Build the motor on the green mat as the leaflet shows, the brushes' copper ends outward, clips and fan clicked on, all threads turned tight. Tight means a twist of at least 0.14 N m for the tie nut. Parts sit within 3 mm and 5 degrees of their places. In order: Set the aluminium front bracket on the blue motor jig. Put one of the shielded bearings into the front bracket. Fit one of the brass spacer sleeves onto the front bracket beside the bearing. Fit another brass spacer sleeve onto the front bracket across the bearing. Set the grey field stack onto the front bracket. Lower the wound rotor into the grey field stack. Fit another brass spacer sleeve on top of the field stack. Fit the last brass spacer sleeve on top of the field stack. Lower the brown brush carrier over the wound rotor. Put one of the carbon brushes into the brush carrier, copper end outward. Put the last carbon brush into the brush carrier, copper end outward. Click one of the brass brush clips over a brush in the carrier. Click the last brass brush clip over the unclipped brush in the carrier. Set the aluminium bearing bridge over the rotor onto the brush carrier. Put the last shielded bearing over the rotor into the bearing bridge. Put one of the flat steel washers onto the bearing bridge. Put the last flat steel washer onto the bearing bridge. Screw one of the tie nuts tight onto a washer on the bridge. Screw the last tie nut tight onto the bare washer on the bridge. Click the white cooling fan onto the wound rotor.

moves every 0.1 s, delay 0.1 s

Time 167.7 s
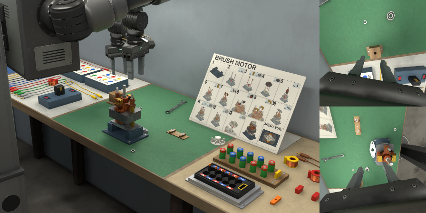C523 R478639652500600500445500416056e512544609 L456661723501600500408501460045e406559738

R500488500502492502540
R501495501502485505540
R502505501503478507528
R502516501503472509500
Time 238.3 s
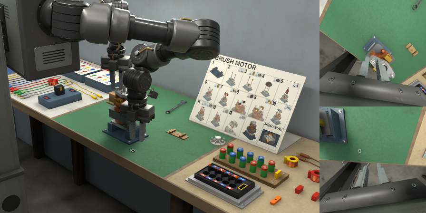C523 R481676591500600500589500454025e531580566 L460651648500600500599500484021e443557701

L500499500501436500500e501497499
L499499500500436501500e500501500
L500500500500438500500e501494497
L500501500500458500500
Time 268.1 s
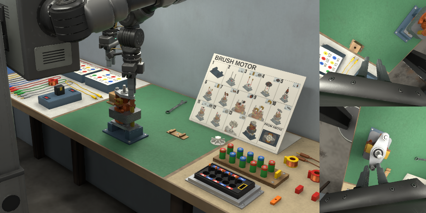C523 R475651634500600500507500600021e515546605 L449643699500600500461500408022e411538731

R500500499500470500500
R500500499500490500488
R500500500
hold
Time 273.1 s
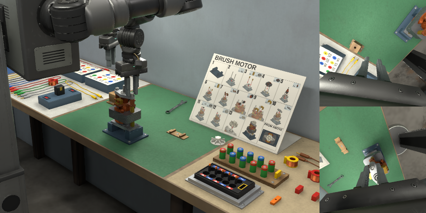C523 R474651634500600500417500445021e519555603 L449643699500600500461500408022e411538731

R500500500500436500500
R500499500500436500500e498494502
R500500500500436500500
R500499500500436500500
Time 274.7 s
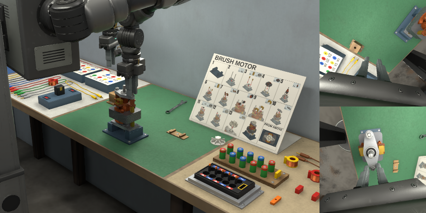C523 R474651634501600500550500586021e516547605 L449643699500600500461500408022e411538731

R500499500500439500500
R500500500500458500500
R500500500500481500488
hold
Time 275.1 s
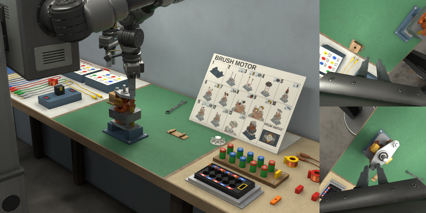C523 R475651634500600501476500597021e515545606 L449643699500600500461500408022e411538731

R500500500
hold
R500500500500503500500
R500500500500522500497
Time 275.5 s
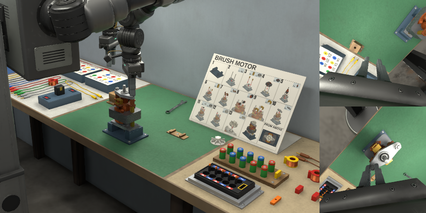C523 R475651634500600500472500596012e515545606 L449643699500600500461500408022e411538731

R500500500500545500497e500502500
R500501500500560500497
R500501500500563500500
R500501500500564500500e502505499
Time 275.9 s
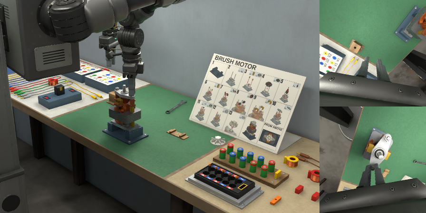C523 R475651634501600500511500599012e515546606 L449643699500600500461500408022e411538731

R500501500500564500497
R500501500500564500497
R500501500500564500497e503505498
R500501500500564500497
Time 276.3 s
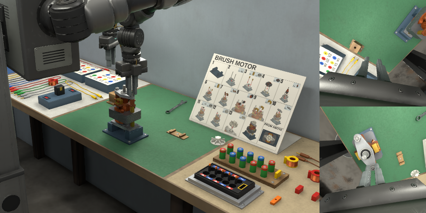C523 R475651634500600500583500556012e516548605 L449643699500600500461500408022e411538731

R499501500500564500497
R499501500500564500497e501505499
R499501500500564500500
R499501500500563500500
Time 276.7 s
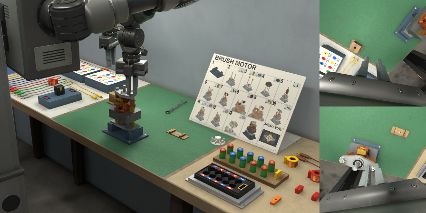C523 R475651634500600499593500462012e517550604 L449643699500600500461500408022e411538731

R499501500500563500500
R499501500500564500500e501505499
R499501500500564500500
R499501500500564500500
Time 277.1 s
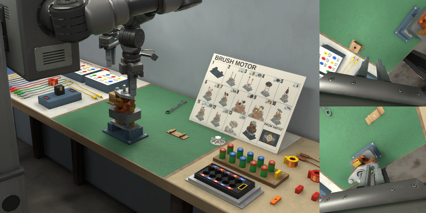C523 R475651634500600500531500405012e518552603 L449643699500600500461500408022e411538731

R499501500500563500500
R499501500500563500500e500504500
R499501500500564500500
R499501500500564500500
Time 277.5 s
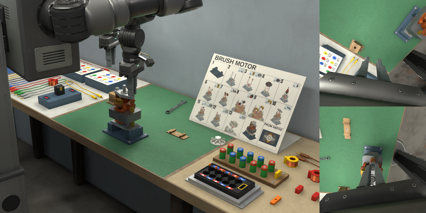C523 R475651634500600500448500415012e519554602 L449643699500600500461500408022e411538731

R499501500500564500500
R499501500500564500500e500506500
R499501500500561500500
R499501501500542500500
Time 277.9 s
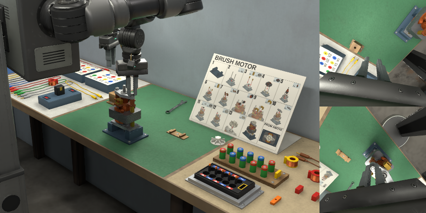C523 R475651634500600500401500486012e519556602 L449643699500600500461500408022e411538731

hold
R499501501500504500500
hold
hold
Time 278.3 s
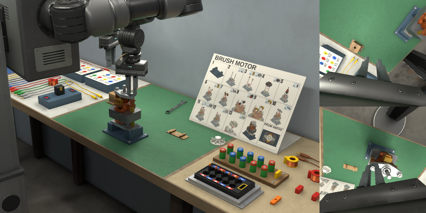C523 R475651634500600500403500523012e519557602 L449643699500600500461500408022e411538731

R500500501500500500500
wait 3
R500500500500500500497
R500500500500500500497
R500500500500500500497
hold
hold
R500500500500500500497
R500500500500500500497
R500500500500500500497
R500500500500500500509
R500500500500499500500
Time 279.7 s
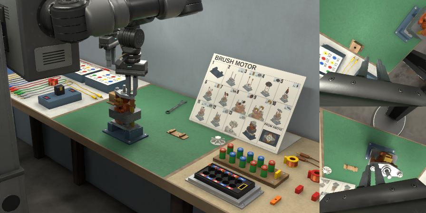C523 R475651634500600500403500524012e519557602 L449643699500600500461500408022e411538731

hold
R499500500500499500500
R499500500500498500500
R499500500500480500500
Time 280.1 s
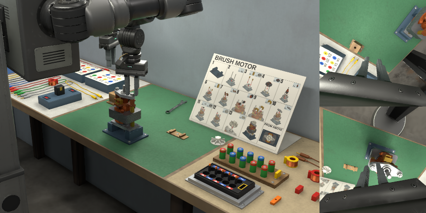C523 R475651634500600500403500523021e519557602 L449643699500600500461500408022e411538731

R500500500500457500500
R500500500500441500500
R500500500500437500500e499495501
R500500500500435500500
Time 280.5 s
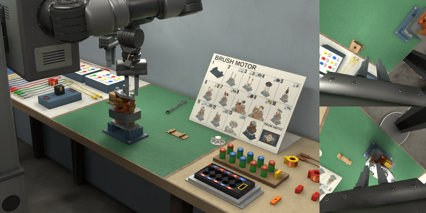C523 R474651634500600500403500476021e519557602 L449643699500600500461500408022e411538731

R500499500500435500500
R500499500500436500500e498493502
R500500500500436500500
R500500500500436500500
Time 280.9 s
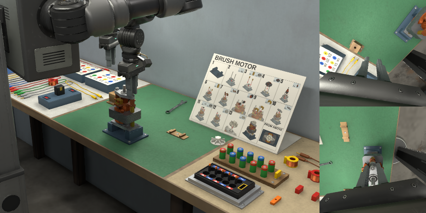C523 R474651634500600500457500410021e518555603 L449643699500600500461500408022e411538731

R500500500500436501500e498495501
R500499500500436500500
R500499500500436500500
R499499500500435500500
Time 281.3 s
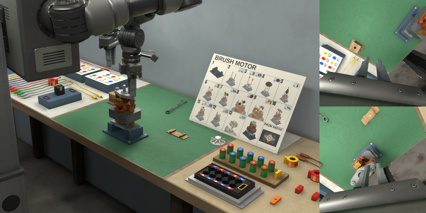C523 R475651634500600500540500408021e518552603 L449643699500600500461500408022e411538731

R500500500500435500500e498495502
R500500500500436500500
R500500499500436500500
R500500499500436500500e499494501
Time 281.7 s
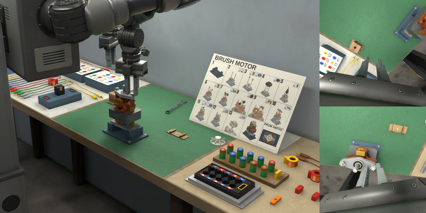C523 R474651634500600500596499472021e517551604 L449643699500600500461500408022e411538731

R500500500500436500500
R500499500500435500500
R500500500500435501500e497495501
R500500500500436501500
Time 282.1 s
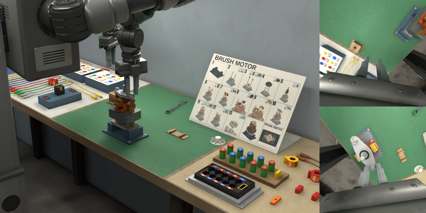C523 R474651634501600500588499547021e516549605 L449643699500600500461500408022e411538731

R500500500500436500500
R500499500500436500500
R500500500500437500500e499494501
R500500500500456500500
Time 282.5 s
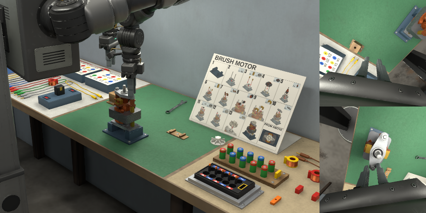C523 R474651634500600500510500599021e516547605 L449643699500600500461500408022e411538731

R500500500500478500488
hold
hold
hold
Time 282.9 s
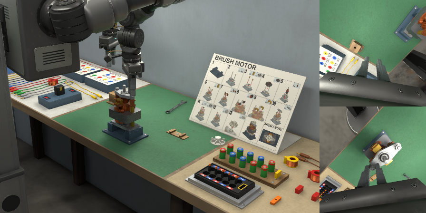C523 R475651634500600500470500595013e515546605 L449643699500600500461500408022e411538731

R500500500500502500500
R500500500500520500497
R500500500500543500497
R500500500500559500497
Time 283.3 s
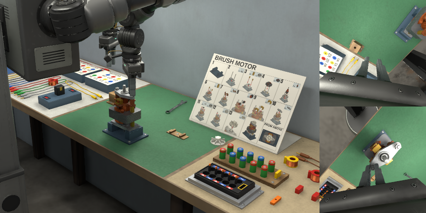C523 R475651634500600500473500596012e515546605 L449643699500600500461500408022e411538731

R500500500500564500497e500504500
R500500500500564500497
R500500500500565500497
R500500500500565500497
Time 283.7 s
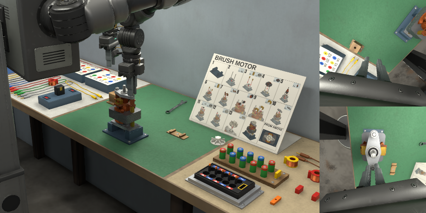C523 R475651634500600500557500582012e516548605 L449643699500600500461500408022e411538731

R500500500500564500497e500504500
R500500500500565500497
R499500500500564500497
R499500500500565500500
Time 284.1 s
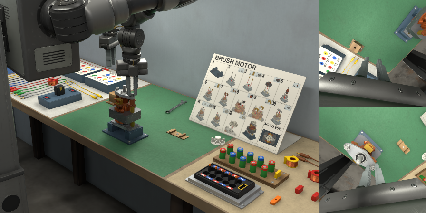C523 R475651634500600500600500509012e517550604 L449643699500600500461500408022e411538731

R499500500500564500500e500504500
R499500500500564500497
R499500500500564500497
R499500500500564500500
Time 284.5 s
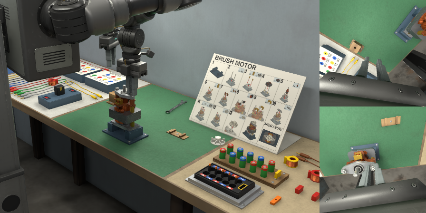C523 R475651634500600500570500429012e518552603 L449643699500600500461500408022e411538731

R499500500500564500497e500504500
R499500500500565500497
R499500500500564500497
R499500500500564500500
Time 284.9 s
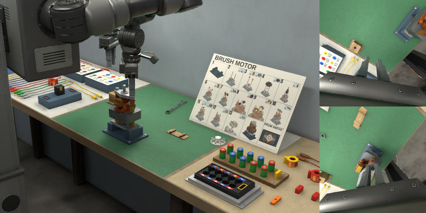C523 R475651634500600500491500400012e518554603 L449643699500600500461500408022e411538731

R499500500500564500500e500504500
R499500500500565500500
R499500500500564500497
R499500500500564500500e501505499
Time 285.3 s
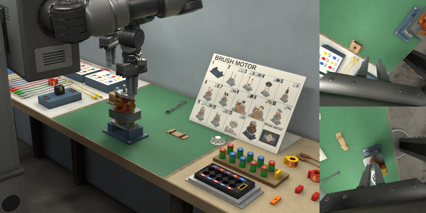C523 R475651634500600500418500443012e519556602 L449643699500600500461500408022e411538731

R499500500500562500500
R499500500500545500500
hold
R499500500501505500500
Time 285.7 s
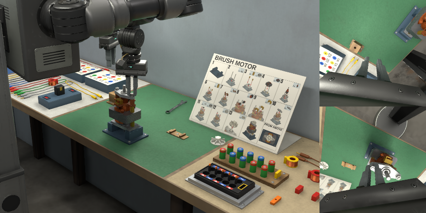C523 R475651634500600500402500518012e519558602 L449643699500600500461500408022e411538731

hold
hold
R499500500500500500510
R499500500500500500509
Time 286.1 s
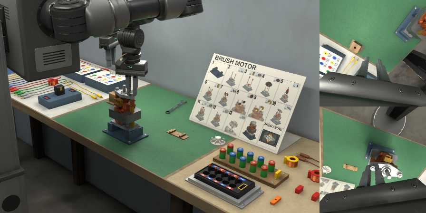C523 R475651634500600501403500523012e519558602 L449643699500600500461500408022e411538731

hold
hold
R501500500500491500500
R501500500500469500500e499494501
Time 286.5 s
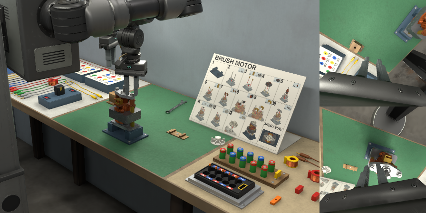C523 R474651634500600500403500523021e519558602 L449643699500600500461500408022e411538731

R500500500500448500500
R500499500500437500500
R499500500500436500500
R500499500500435500500
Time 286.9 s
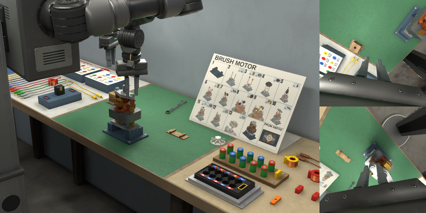C523 R474651634500600500406500466021e519556602 L449643699500600500461500408022e411538731

R500500500500436500500e498493502
R501500500500436500500
R500500499500436500500
R500499499500436500500
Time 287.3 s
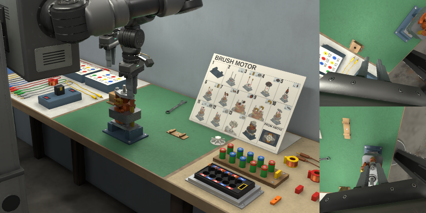C523 R475651634499600500466500406021e519554602 L449643699500600500461500408022e411538731

R500499500500436500500e497494503
R500500500500435500500
R500500500500436500500
R500500500500436500500
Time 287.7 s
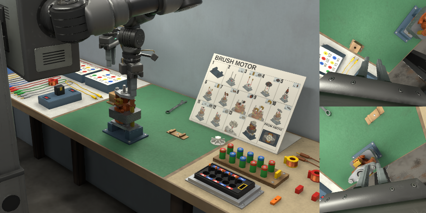C523 R475651634500600499551500414021e518552603 L449643699500600500461500408022e411538731

R500499500501436500500e496493503
R500500500500436500500
R500500500500436500500
R500500500500436500500
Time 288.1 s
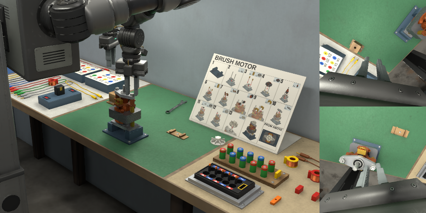C523 R475651634500600500599500483021e517550604 L449643699500600500461500408022e411538731

R500499500500437500500e499494501
R500499500500436500500
R500500500500436500500
R499500499500436500500e498494501
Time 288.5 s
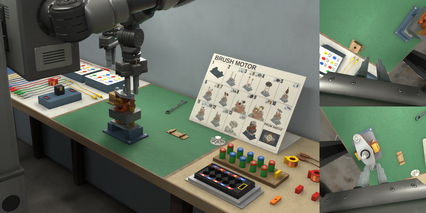C523 R475651634501600500577500564021e516548605 L449643699500600500461500408022e411538731

R500500500500436500500
R500499500500435500500
R500500500500445500500
R500500500500467500500
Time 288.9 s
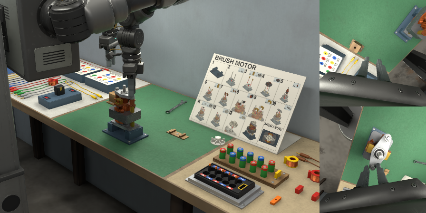C523 R475651634501600500500500600021e515547605 L449643699500600500461500408022e411538731

hold
hold
hold
R499500500500500500488
hold
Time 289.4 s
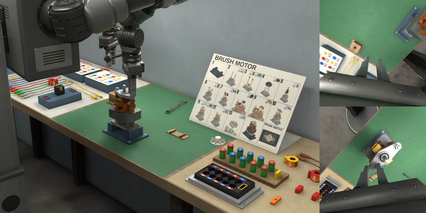C523 R475651634501600501471500596021e515547605 L449643699500600500461500408022e411538731

hold
hold
R500500500
hold
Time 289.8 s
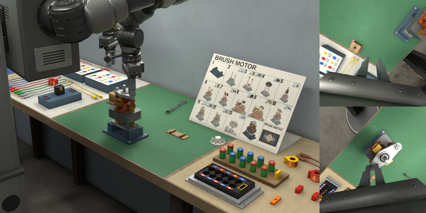C523 R475651634501600500471500596012e515547605 L449643699500600500461500408022e411538731

R500500500500510501496e499498500
R500500500500532501500
R500500500500552500500
R500500500500562500500
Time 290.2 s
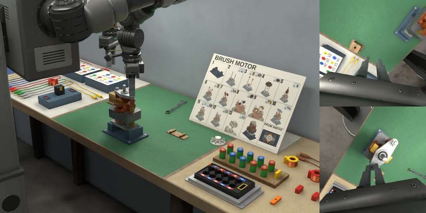C523 R475651634500600500497500600012e515546605 L449643699500600500461500408022e411538731

R500500500500563500500
R500500500500564500500e500504500
R500500500500564500500
R500500500500565500500
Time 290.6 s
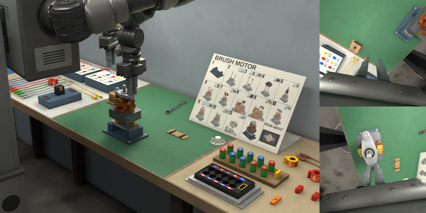C523 R475651634500600500574500567012e516549605 L449643699500600500461500408022e411538731

R500500499500564500500
R500500499500564500500e501504499
R499500499500564500500
R499500499500564500500
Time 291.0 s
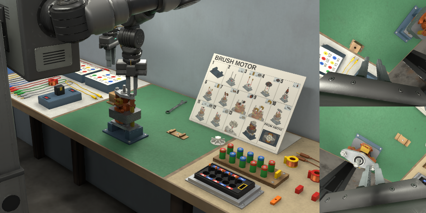C523 R475651634500600500599500487012e517551604 L449643699500600500461500408022e411538731

R499500499500564500500
R499500499500564500500e501504499
R499500500500564500500
R499500500500565500500
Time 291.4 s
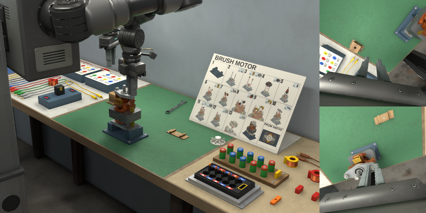C523 R475651634500600500554500416012e518553603 L449643699500600500461500408022e411538731

R499500500500564500500e501504499
R499500500500564500500
R499500500500564500500
R499500500500564500500
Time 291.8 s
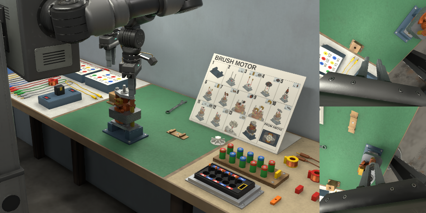C523 R475651634500600500480500402012e518554603 L449643699500600500461500408022e411538731

R499500500500564500500e500504500
R499500500500564500500
R499500500500564500500
R499500500500565500500e501504499
